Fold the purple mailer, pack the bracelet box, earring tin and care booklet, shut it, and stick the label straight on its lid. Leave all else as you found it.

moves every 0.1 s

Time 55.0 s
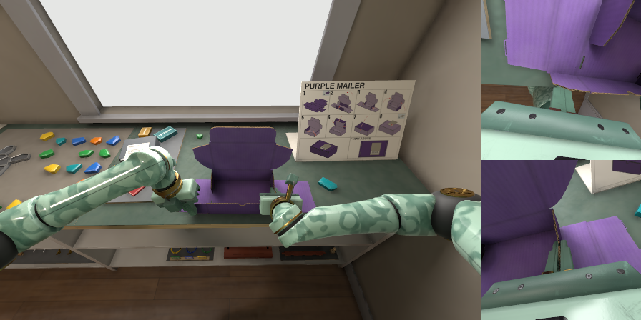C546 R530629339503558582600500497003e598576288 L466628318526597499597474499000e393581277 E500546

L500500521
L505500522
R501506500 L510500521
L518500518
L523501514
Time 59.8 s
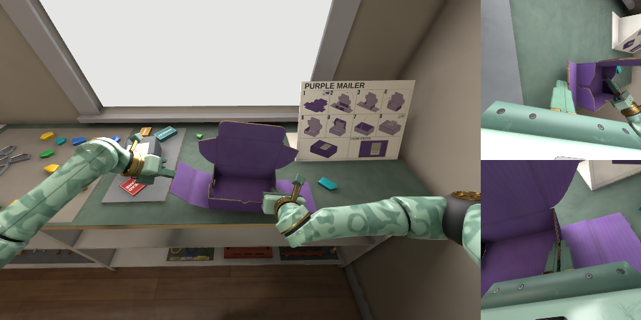C546 R531629339498558582600508497003e601576286 L454614344557575533582450472000e385585264 E500546

R499506500500500492500e490502506 L529480501507493513500
R499506500500500494500 L532484501508489519500
R500506500500500495500 L534487501508487522500e535505535
L536489502509485523500
R500506500 L538492500509486518529
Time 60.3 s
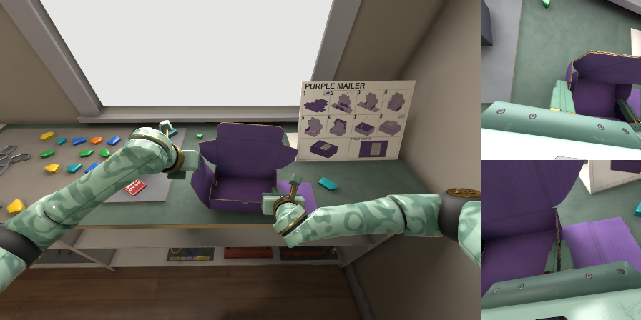C546 R532629339501558582600502497003e600575287 L467607345519582554598486487000e399586279 E500546

L538501497508491501500
R500501501500501500500 L501501501500500501500
R502501501500501500500 L494498504501499502500
hold
L498500499500499500476
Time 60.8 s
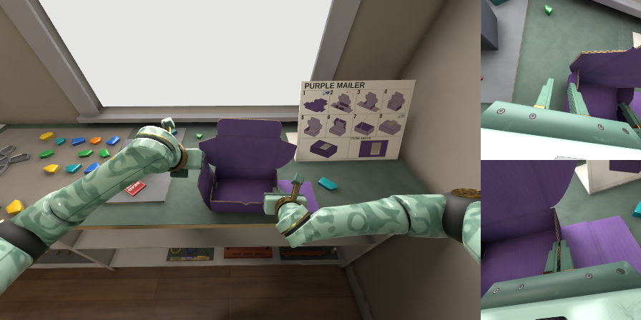C546 R533629339500557582600503498003e601575286 L467605346513581557599491490028e401585281 E500546

hold
hold
hold
L500500500
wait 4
L502500500
R500501499500500499500 L504500499
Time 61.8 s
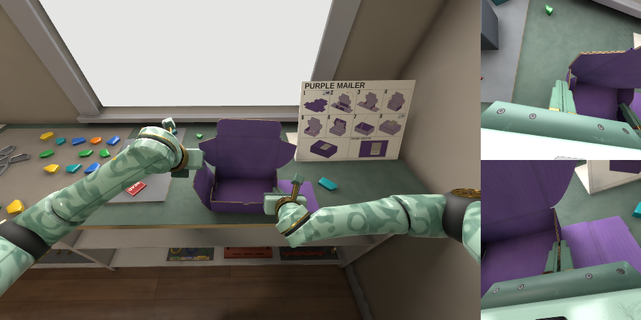C546 R533629338501558582600502498003e601575286 L468605346513581557599491491000e401585281 E500546

R499502499 L505500499
R499502499500500499500 L506499498
L506499498500500501500
R500503499500500499500 L505500498
L505500499
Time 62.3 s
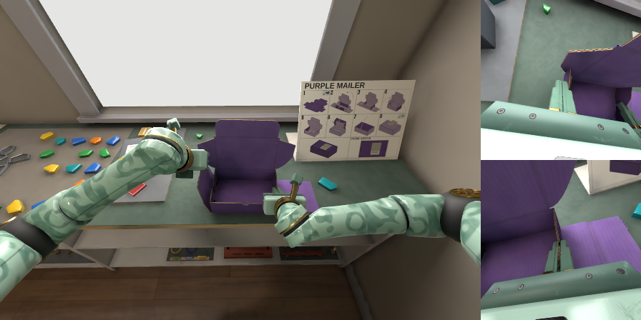C546 R533629339501558582600501498003e600575286 L470605345512581557599492491000e404586282 E500546

R500504499 L506500499501499501500
R500504499500500499500 L506500498
L506500498
L506500499
L506500499
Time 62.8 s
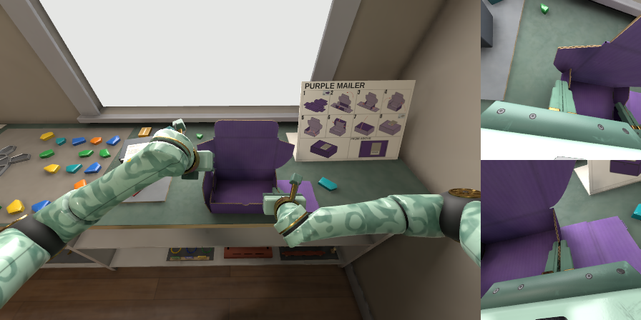C546 R533629339502558582600500498003e600575286 L473605344510581558599493492000e407587283 E500546

L506501498500500501500
L506501498
L506500499
L506500499500499501500
L505500498
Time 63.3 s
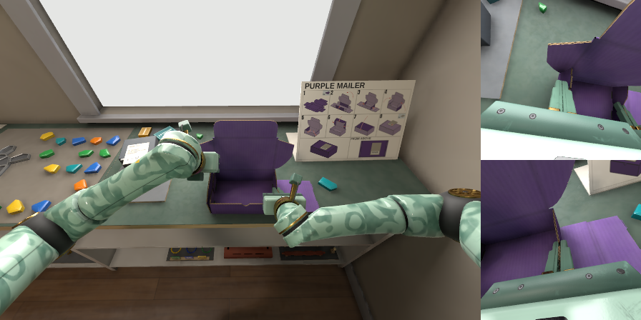C546 R533629339502558582600500498003e600575286 L476605344508581558600495493000e410587285 E500546

L504500499
hold
L501500500
hold
L501500500500500500529
L503503499502498494500
L505507499506495485540
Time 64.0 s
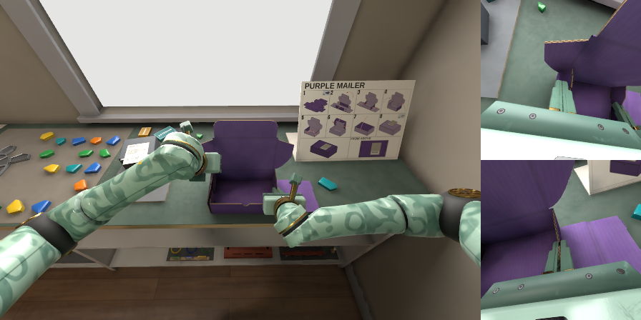C546 R532629339502558582600500498003e600575287 L478606343510580559599492494000e410588284 E500546

L508514500507494483540
L510521502505497488540
L512526504503499493540
L512527505502500495516
L508527504501500500500
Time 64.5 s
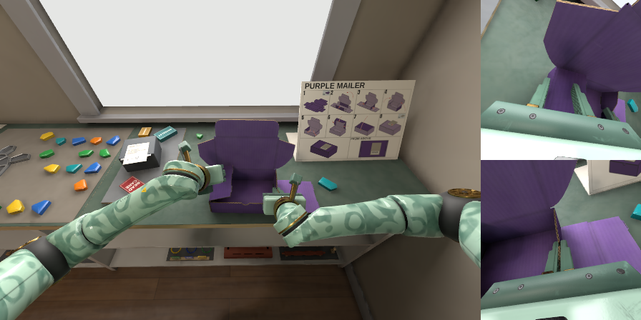C546 R533629339502558582600500497003e600575287 L482615344521572566596473498042e409596275 E500546

L503525502500500505496
L498522500499500521500
L496520499499500542488
L494509501500500541500e541502516
L495503500500500521490e518499508
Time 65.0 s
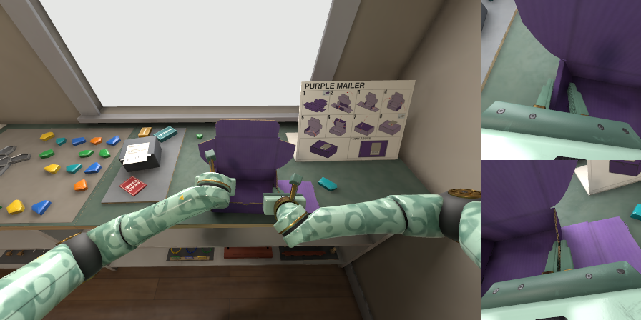C546 R533629339502558582600500497003e600575287 L481626345488573567598518498030e423599279 E500546

R499504500 L495503500500500503490
L494506501499499494490
L495508501498499489490
L496509501498499486490
L498509500498499489491
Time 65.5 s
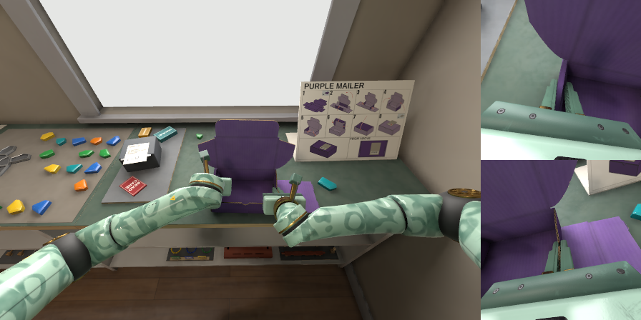C546 R533629339502558582600500498003e600575287 L480626346500574568600503497016e416597278 E500546

L497508500499498496492
hold
hold
hold
hold
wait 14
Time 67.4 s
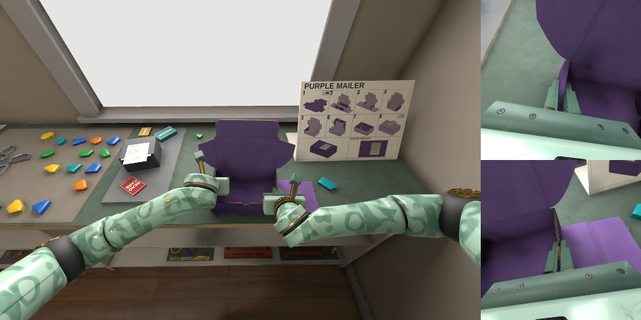C546 R533629339502558582600500498003e600575287 L480626345503573568600499497011e415598277 E500546

hold
hold
hold
hold
hold
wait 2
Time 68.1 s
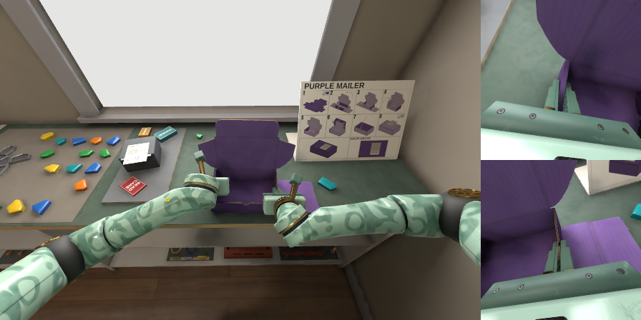C546 R533629339502558582600500498003e600575287 L480626345502573568600499497010e415598277 E500546

L499508500498499500496
hold
hold
L499508500498499500500
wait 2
L500509500498499500509
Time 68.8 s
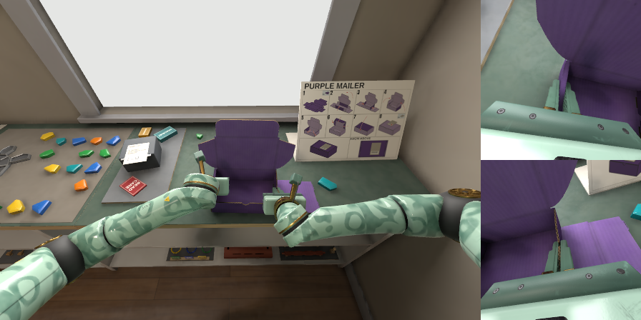C546 R533629339502558582600500498003e600575287 L480626345502573568600500497009e414598277 E500546

L500512500
L499512501
L499511501
L499511501
L499509501
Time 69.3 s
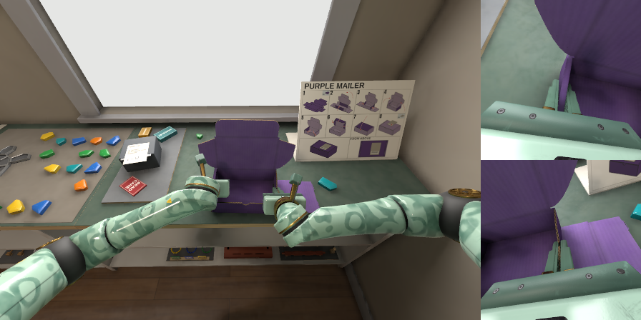C546 R533629339502558582600500498003e600575287 L480630345502574567600499497010e415598276 E500546

L499507500
hold
hold
R500500501
hold
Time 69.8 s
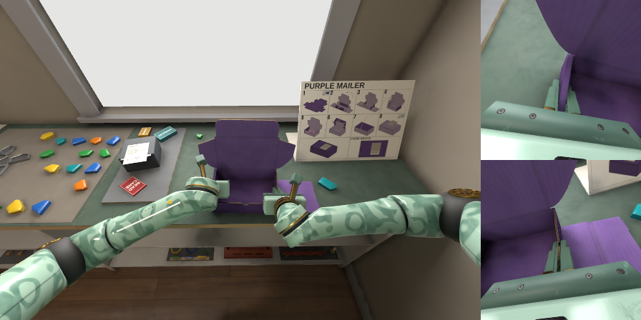C546 R533629339502558582600500498003e600575287 L480630345502575567600499497010e415598276 E500546

hold
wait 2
R499500500500500500526 L499502500500499500492
R499498500 L499500500
R499486498 L499499500500499500504
R500472497500500500496
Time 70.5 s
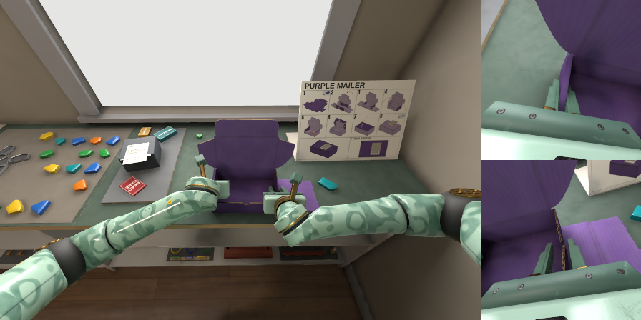C546 R533626338502558582600500498029e601575286 L480630345502575567600500498009e415598276 E500546

R505462497498499502500e514480501
R513458498495497504490e526467497
R528465500490493509500 L499500500500500497500
R541476501484489513494 L499500500500500495500
R548486499481487516500 L500499499500500494500
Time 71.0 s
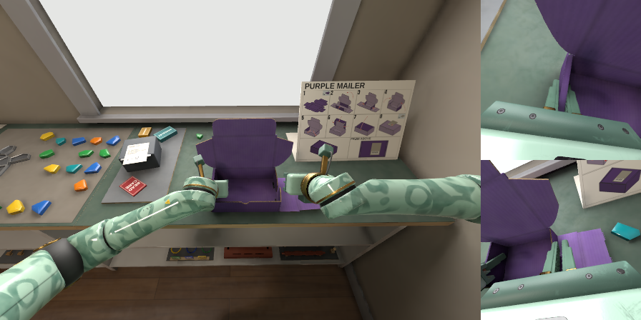C546 R544608338487568572599513506007e619557278 L479631345504575566600496498009e414598275 E500546

R548494496480486518500 L499499500500500494500
R542499496482487517500 L499500500500500495500
R536503497485490515500 L499500500500500496500
R533506498487492513493 L499500500500500495500
R529505497488492511500 L499500499500500495500
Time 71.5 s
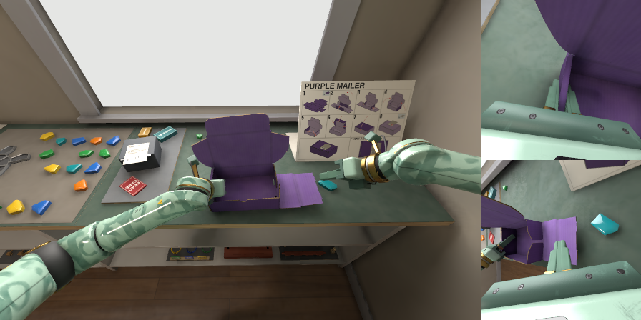C546 R565608335452577542588545518000e634546257 L479631345511574566599487498009e410598274 E500546

R522503497491493509500 L499500499500500495500
R511501498495496506500
hold
hold
hold
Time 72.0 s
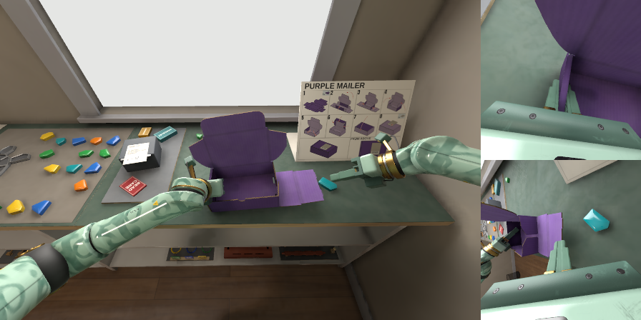C546 R571609335442575532582555519000e634546255 L479631345514574566598482498009e409598273 E500546

hold
hold
R499500499 L499500499
hold
L499500499
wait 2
R502512501
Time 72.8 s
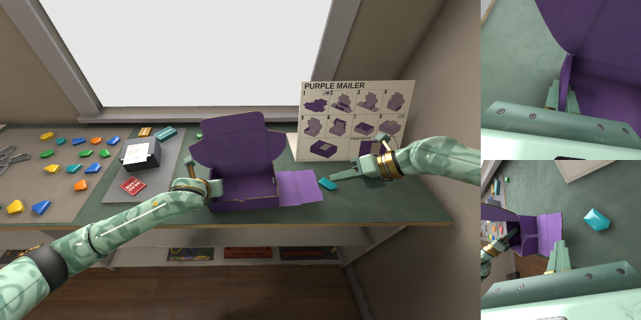C546 R571609335442575532582554519000e634546255 L478631345514573566598482498009e408598273 E500546

R504524503500499500500
R506532504
R505535504
R495532503
R485525501e492508514
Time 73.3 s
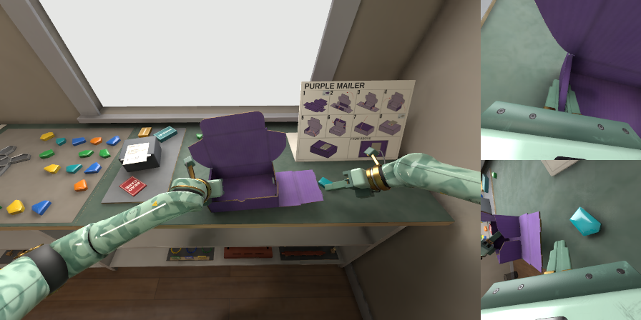C546 R573624337442575532581555520000e631553260 L478631345514574566598483498009e408598272 E500546

R480513500
R480499500501500500500
R483483500 L500499500500500501500
R486472499502500499500 L501499500500500503500
R485468499505500499500 L501499500500500505500
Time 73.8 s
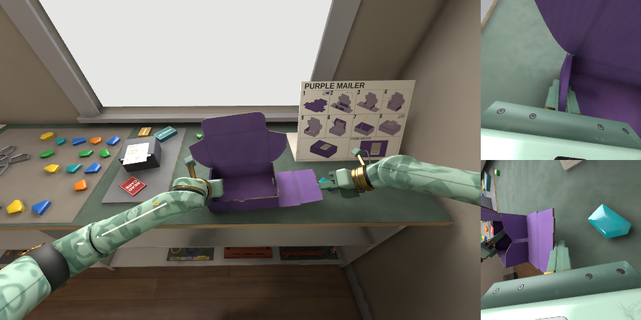C546 R563622337443575533582554521000e630551264 L478631345512574566599485498009e409598273 E500546

R480470499506500498500 L502499499500500506500
R475477501506503493500 L502500499500500507500
R471482502506506487500 L502500499500500508500
R468485504506510481500 L501499500500500506500
R466487506507513477500 L501499500500500504500
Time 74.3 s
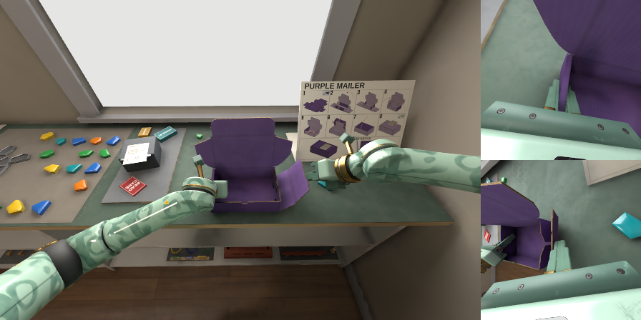C546 R549611338461580545592534518000e626545272 L479631345503575566600498498009e414598275 E500546

R464488507509515477500
R464491507510515480529
R473496507510512495500
R484503507509508511540
R490513509507504514524
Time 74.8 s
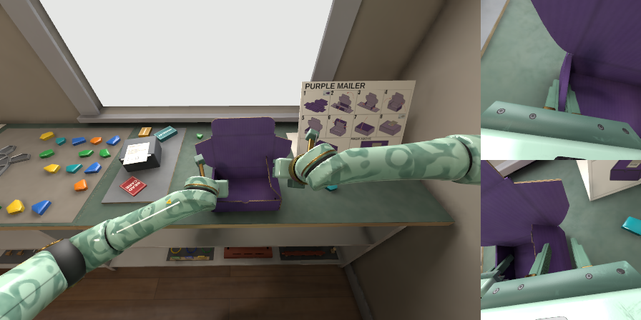C546 R535608341490578562599513499039e609548290 L479631345502575566600499499009e415599275 E500546

R489521511505502510515
R488526510503501507500 L501499499501501500500
R491528507502500503487 L501499499
R496526503501500498500
R500523500500500491495
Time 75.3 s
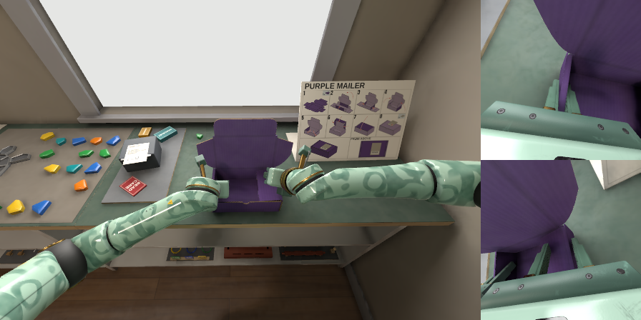C546 R529621347482571568597526498042e605559290 L479631345501575567600500499009e415599275 E500546

R503520500499500472500e465501521
R506517500499500455490e442498531
R507507500500500464488e455498521
R506502499500500484490
R508503499499501500490
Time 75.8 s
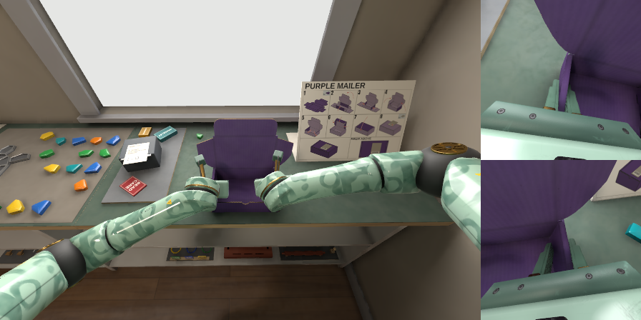C546 R532627346516572568598479499029e589559299 L479631345501575567600500498009e415599275 E500546

R508505500499501507490
R505507500499501512490
R503507500499501514490
R503507500499501509491
R503506500499501502493
